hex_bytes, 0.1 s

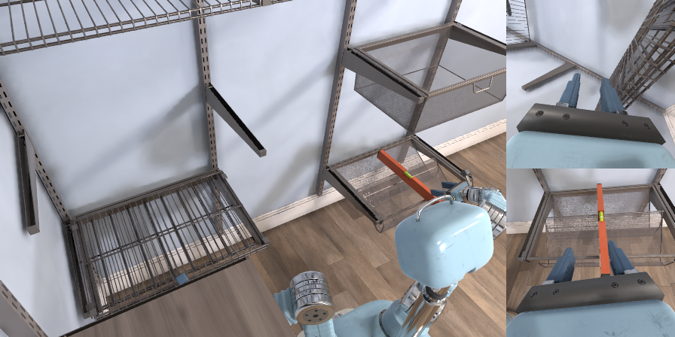R 806 1194 1153, -42 54 73, 83 -8 55, 62. L -205 1008 600, -56 -34 76, -5 92 38, 38. Camera 1685, 0 68 73, 100 0 0

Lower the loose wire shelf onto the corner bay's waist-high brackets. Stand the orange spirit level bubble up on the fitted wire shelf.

7A783081D7E18D785357282A88C79F7AC877868972
